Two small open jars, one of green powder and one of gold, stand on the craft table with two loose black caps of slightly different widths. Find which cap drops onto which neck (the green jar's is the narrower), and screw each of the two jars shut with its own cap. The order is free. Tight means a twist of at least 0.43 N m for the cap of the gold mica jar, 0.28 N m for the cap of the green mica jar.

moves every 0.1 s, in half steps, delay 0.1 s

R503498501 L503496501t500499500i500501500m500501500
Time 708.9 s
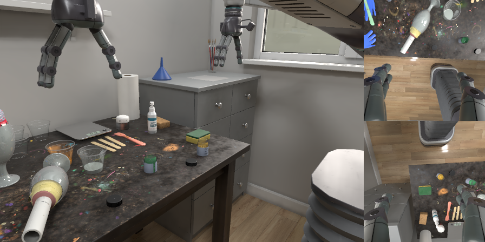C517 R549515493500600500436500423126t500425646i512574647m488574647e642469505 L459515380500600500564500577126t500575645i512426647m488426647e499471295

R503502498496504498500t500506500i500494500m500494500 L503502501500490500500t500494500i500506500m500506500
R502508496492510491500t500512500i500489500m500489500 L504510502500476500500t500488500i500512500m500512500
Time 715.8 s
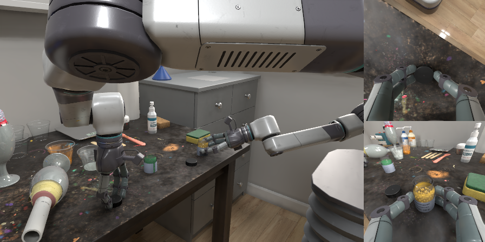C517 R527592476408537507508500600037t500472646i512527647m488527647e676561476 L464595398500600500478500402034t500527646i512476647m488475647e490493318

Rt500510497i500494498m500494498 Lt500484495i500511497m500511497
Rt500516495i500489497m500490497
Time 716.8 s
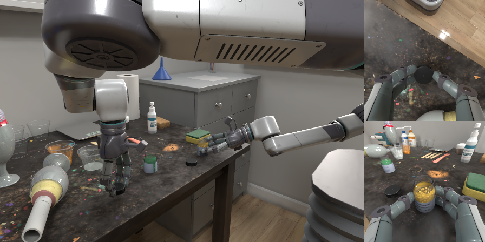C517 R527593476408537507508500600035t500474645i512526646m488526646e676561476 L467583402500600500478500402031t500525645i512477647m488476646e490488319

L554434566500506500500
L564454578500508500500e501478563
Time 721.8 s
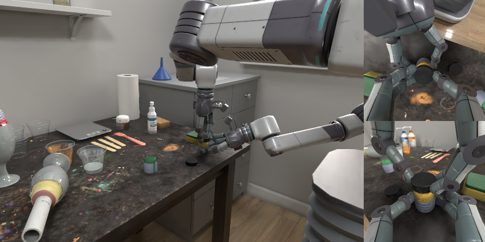C517 R527593476407537506507500600034t500475645i512526646m488526646e676560477 L526582476501600500444500417030t500524645i512477646m488477646e515495387

R500498500500484500500 L498502497500612500500t500470486
R500498500500482500500 L500502496500618500500
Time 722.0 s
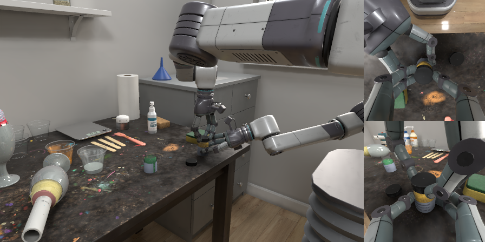C517 R527593476407537503504500600033t500475645i512526646m488526646e676559479 L526582476500600500424500435029t500524645i512477646m488477646e515496387

R500498500500482500500 L500502496501618502500
R500498500500480500500 L498502497501618502500
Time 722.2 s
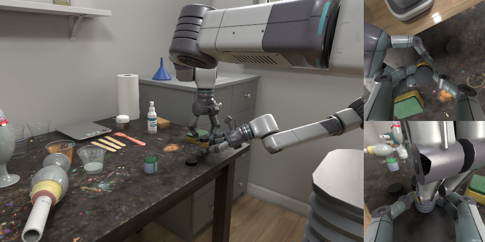C517 R527593476407537496496500600033t500475645i512526646m488525646e675554484 L526582476500600500402500480029t500524645i512477646m488477646e515497386

R500498500500480500500 L498502497500618500500
R500498500500480500500 L499502498500616500500
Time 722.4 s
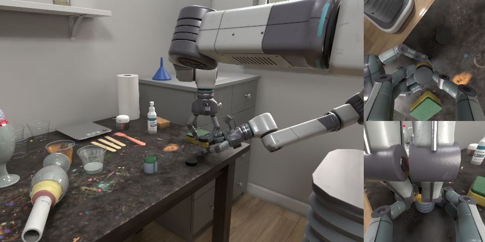C517 R527593476408537490489500599033t500475645i512526646m488525646e674550489 L526582476500600500402500522029t500524645i512477646m488477646e515498386

R501498502500480500500 L499502498500618500500
R500498500500480500500 L498502497501618502500
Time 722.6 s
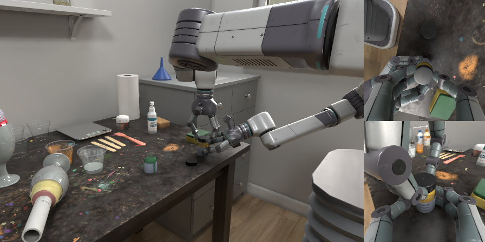C517 R527593476408537485484500599033t500475645i512526646m488525646e673548490 L526582477501600500414501550029t500524645i512477646m488477646e515498386

R500498500500480500500 L498502497501618502500
R500498500500480500500 L500502496501616502500
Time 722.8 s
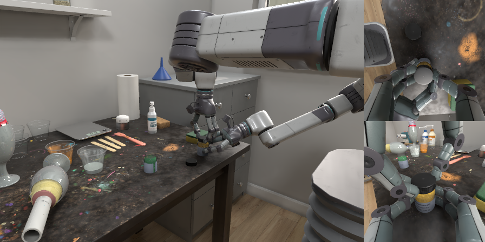C517 R527593476410537477475500597033t500475645i512526646m488525646e670542496 L526582477500600500451500587029t500524645i512478646m488477646e514499386

R501498502500482500500 L501502497500614500500
R501498502500482500500 L501502497500616500500e505504504
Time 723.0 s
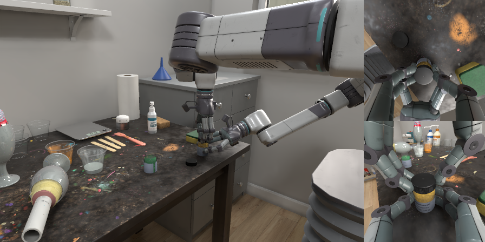C517 R527593476412537471469500595033t500475645i512525646m488525646e668538499 L526582477500600500490500599029t500524645i512478646m488477646e514500386

R501498502502480499500 L501502497500616500500
R501498502502480499500 L501502497501618502500
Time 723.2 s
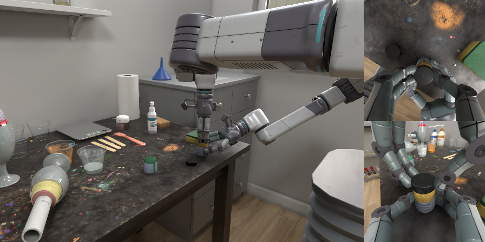C517 R527593477413537467465500594033t500475645i512526646m488525646e667536500 L526582477500600500519500598029t500524645i512478646m488477646e515500386

R501498502499480498500 L498502497500618500500
R500498500499482498500 L500502496500616500500
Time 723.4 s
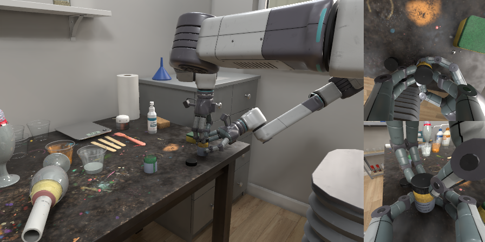C517 R527593477416537460457500590033t500475645i512526646m488525646e663531503 L526582477500600500566500575029t500524645i512478646m488477646e515500386

R500498500500484500500 L500502496500616500500
R502498499500488500500 L499502494502616499500
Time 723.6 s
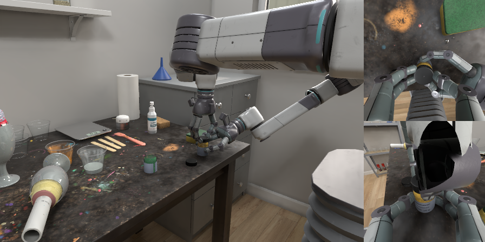C517 R527593477419538456452500588033t500475645i512526646m488525646e661529504 L526582477500600500586500551029t500524645i512478646m488477646e515500386

R502498499500490500500 L499502494500618500500
L499502494500616500500
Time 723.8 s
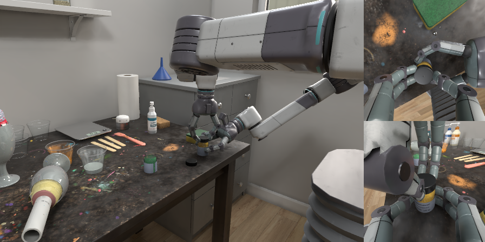C517 R527593477421537452448500585033t500475645i512526646m488525646e659528504 L526582477500600501600500502029t500524645i512478646m488477646e514501386

L500502496500616500500
L499502494500608500500
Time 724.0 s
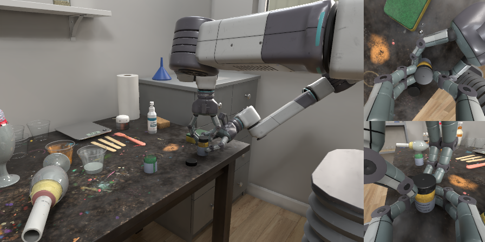C517 R527593477422537450447500584033t500475645i512526646m488525646e659528504 L527582477500600501593500462029t500524645i512477646m488477646e514501386

L499502494498602501500
L499502494498590501500
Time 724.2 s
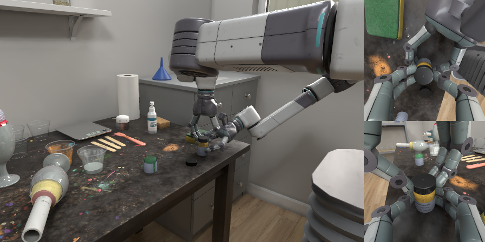C517 R527593477422537450446500584033t500475645i512526646m488525646e659527504 L527582477500600501572500431029t500524645i512477646m488477646e514502386

L499502494500576500500
L500502496500564500500
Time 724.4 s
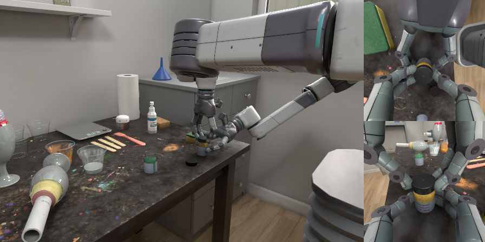C517 R527593477422538451447500585033t500475645i512525646m488525646e659528504 L527582477500600500549500413029t500524645i512477646m488477646e514502385

L500502496500554500500
L500502496497542499500
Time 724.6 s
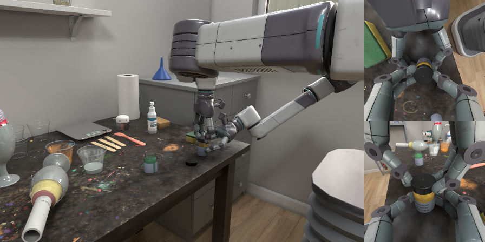C517 R527593478421538451447500585033t500474645i512525646m488525645e659528504 L526582477500600501534501406029t500524645i512477646m488477646e514502385

R501498495t500532485i500477492m500478493 L500502496497534499500
L501502495500522500500
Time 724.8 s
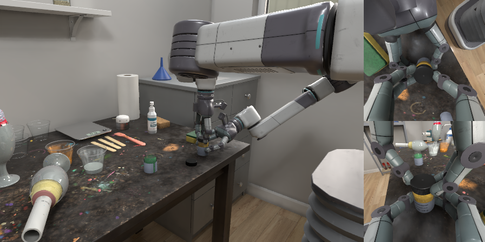C517 R527593478421538451448500585033t500474646i512524646m488524645e659528504 L526583477500600500520500402029t500524645i512477646m488478646e514502385

L501502495500512500500
hold
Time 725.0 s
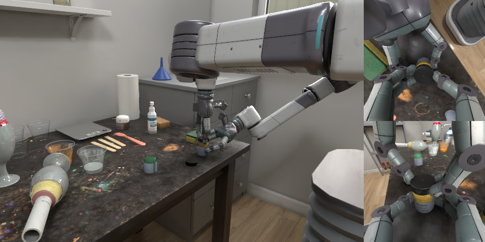C517 R527593478421538452448500585033t500474646i512524645m488524645e659528504 L526583477500600501513501401029t500524645i512477646m488478646e514503385

hold
Rt500525490i500483495m500483496 Lt500477491i500519494m500517495
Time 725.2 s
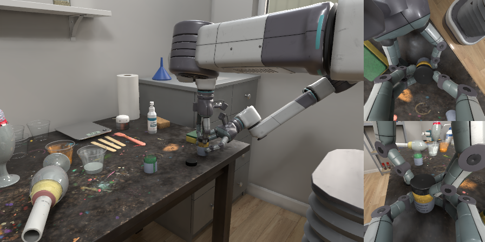C517 R527593478421538452448500585033t500474645i512524646m488524645e659528504 L526583477500600500513500401029t500524645i512477646m488478646e514503385

Rt500509498i500494499m500494499 Lt500492498i500507499m500506499
Rt500499500i500501500m500500501 Lt500501500i500499500m500499500
Rt500499500i500501500m500501500 Lt500501500i500499500m500499500
Rt500499500i500502500m500501500 Lt500501500i500499500m500498500
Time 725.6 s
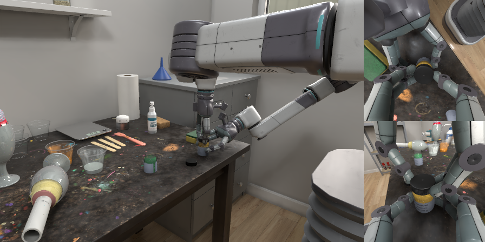C517 R527593477421538451447500585036t500472646i512525646m488526646e659528504 L526583477500600500512500401032t500526645i512476646m488477646e514503385

Rt500498500i500502500m500502500 Lt500501500i500498500m500498500
Rt500494499i500505500m500505500 Lt500505500i500494500m500493500
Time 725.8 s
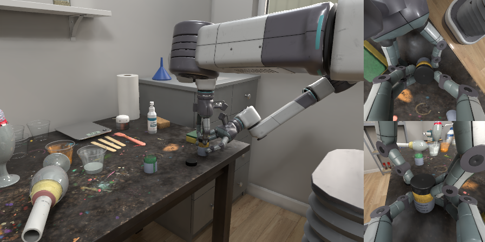C517 R527593477422538450447500585038t500471646i512527646m488527645e659528504 L526583477500600500511500401034t500526645i512475646m488476646e514503385

Rt500491499i500509500m500510500 Lt500508500i500492500m500491500
Rm500509501 Lt500506500i500495500m500493500
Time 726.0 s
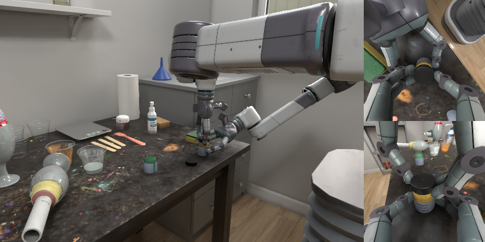C517 R527593477422537450446500584041t500470646i512528646m488528645e659528504 L526583477500600500511500401037t500528645i512473646m488474646e514503385

Rt500496500m500505501 Lt500503500m500497500
hold
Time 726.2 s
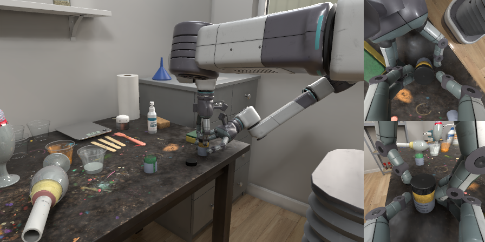C517 R527593477422537450446500584053t500464645i512533646m488535646e659528504 L526583477500600500511500401047t500533645i512468646m488469646e514503385

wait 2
L501496497
L501492497
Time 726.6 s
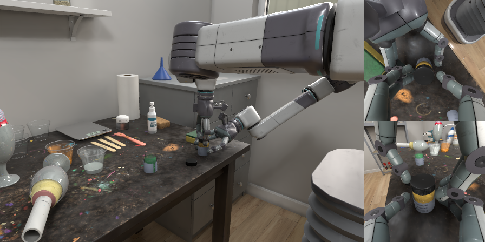C517 R527593477422537450446500584056t500462645i512535646m488536646e659528504 L527583477500600500510500401048t500533645i512468646m488468646e514503385

R505496501 L501484497
R513494506 L500472496
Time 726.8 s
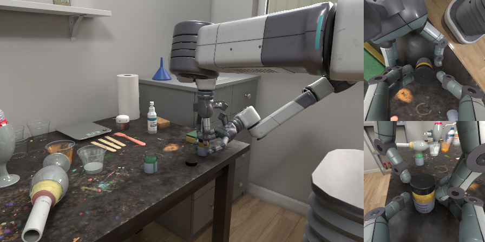C517 R527593477422537450446500584056t500462645i512535646m488536646e659528504 L527582477500600500510500401048t500533645i512468646m488468646e514503385

R527490514 L500454496500498500500
R540486520 L500440496500490500500e497468499
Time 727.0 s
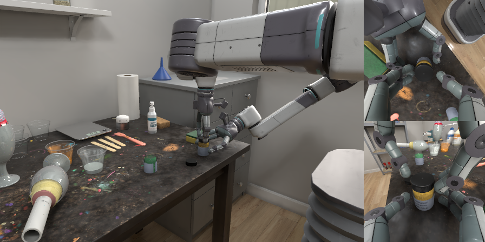C517 R530592479422537450446500584056t500462645i512535646m488536646e661526505 L526578477500600500511500401048t500533645i512468646m488468646e513500385

R551474518 L499444494500470500500
R557462505 L497458490500446500500
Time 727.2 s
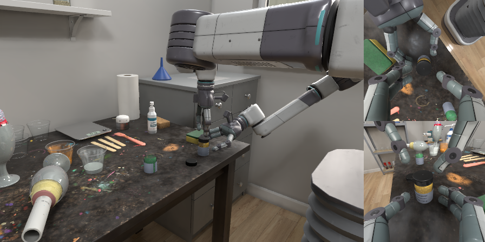C517 R535590481422537450446500584056t500462645i512535646m488536646e666524505 L526572476500600500520500402048t500533645i512468646m488468646e513496384

R554454474 L494474487500420500500
R545454440500502500500 L493488485500404500500
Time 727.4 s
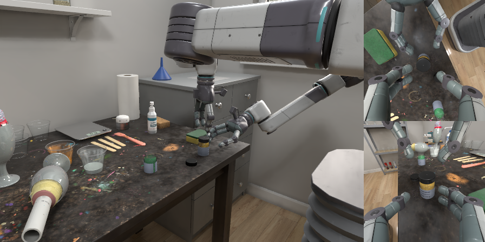C517 R541586480422538451447500585056t500462645i512535646m488536646e672521506 L526569475500600500546500411048t500533645i512468646m488468646e512494383

R531460423500512500500 L494496483500398500500
R517470424500524500500 L492496484500398500500
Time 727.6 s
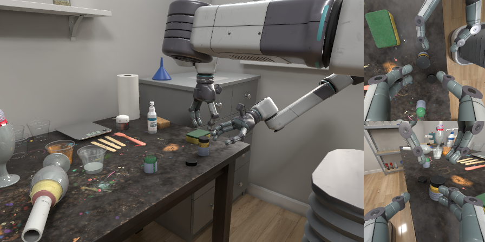C517 R545581472420538453450500586056t500462645i512535646m488536646e678519505 L525569474500600500575500433048t500533645i512468646m488468646e510494382

R505482446500530500500 L494496487500420500500
R497494469500528500500 L497496490500444500500
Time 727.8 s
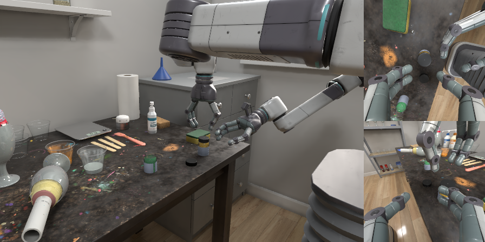C517 R545580467417538460457500590056t500462645i512535646m488536646e681521503 L524569473500600500589500455048t500533645i512468646m488468646e510494381

R492498479500526500500 L498496492500456500500
R491500482500526500500 L499496494500460500500
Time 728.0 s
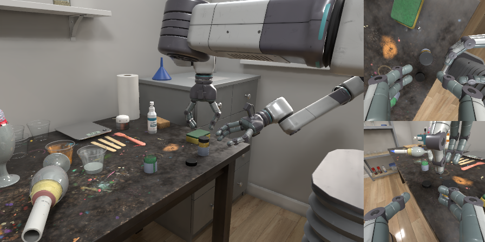C517 R544580465413538468466500594056t500462645i512536646m488536646e685527500 L524569472500600500596500472048t500533645i512468646m488468646e509493381

R493498481500528500500e520584441 L498496492500458500500
R489500474501536502500e515608416 L497496490500444500500
